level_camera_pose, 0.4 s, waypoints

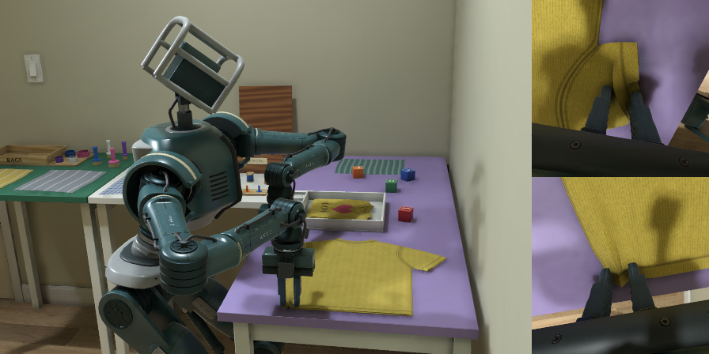R 21 703 1271, -1 100 0, 98 1 -20, 21. L 10 703 1547, -1 100 -1, -98 0 21, 23. Base. Camera 1497, -1 31 95, 100 5 0
R505676568499600500598501480021 L502676637499600499402500521023 B500500500

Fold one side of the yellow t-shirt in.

R506676567500600500598500480012 L504676636500600500402500521014
